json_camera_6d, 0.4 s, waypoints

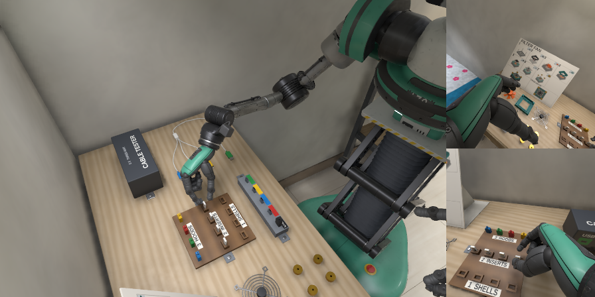R -52 132 816, 26 94 21, -92 30 -24, 7, tips 15 31 124, 15 63 125, 7 44 74, -10 40 66, -22 39 59. L 317 149 474, -75 25 61, 26 -73 63, 96, tips 15 12 123, 21 -106 124, 4 -106 125, -13 -107 122, -28 -104 102. Base. Camera 737, -2 -69 -73
{"right": {"position": [-0.052, 0.132, 0.816], "rotation": [0.292, 0.132, -0.947, -0.922, 0.303, -0.242], "gripper": 0.007, "thumb": [0.015, 0.031, 0.124], "index": [0.015, 0.063, 0.125], "middle": [0.007, 0.044, 0.074], "ring": [-0.010, 0.040, 0.066], "little": [-0.022, 0.039, 0.059]}, "left": {"position": [0.317, 0.149, 0.474], "rotation": [-0.605, -0.630, -0.486, 0.262, -0.734, 0.626], "gripper": 0.096, "thumb": [0.015, 0.012, 0.123], "index": [0.021, -0.106, 0.124], "middle": [0.004, -0.106, 0.125], "ring": [-0.013, -0.107, 0.122], "little": [-0.028, -0.104, 0.102]}, "base": [0.000, 0.000, 0.000]}

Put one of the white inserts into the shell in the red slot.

{"right": {"position": [-0.053, 0.142, 0.825], "rotation": [0.293, 0.132, -0.947, -0.924, 0.296, -0.244], "gripper": 0.007, "thumb": [0.015, 0.032, 0.124], "index": [0.015, 0.063, 0.125], "middle": [0.007, 0.044, 0.074], "ring": [-0.010, 0.040, 0.065], "little": [-0.021, 0.039, 0.059]}, "left": {"position": [0.317, 0.148, 0.474], "rotation": [-0.605, -0.631, -0.486, 0.263, -0.734, 0.626], "gripper": 0.096, "thumb": [0.015, 0.012, 0.123], "index": [0.021, -0.106, 0.124], "middle": [0.004, -0.106, 0.125], "ring": [-0.013, -0.107, 0.122], "little": [-0.028, -0.104, 0.102]}, "base": [0.000, 0.000, 0.000]}
